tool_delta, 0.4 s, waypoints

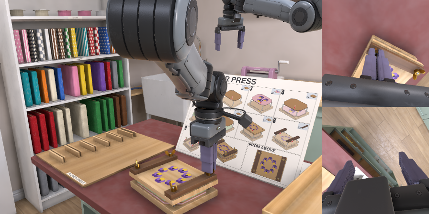R 291 87 1292, -1 99 16, 97 -3 24, 94. L 107 343 680, 0 100 0, -59 0 -81, 6. Base. Camera 1286, -1 26 97, 100 4 0

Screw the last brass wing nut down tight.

R500500500 L500499500501500593502 B500500500
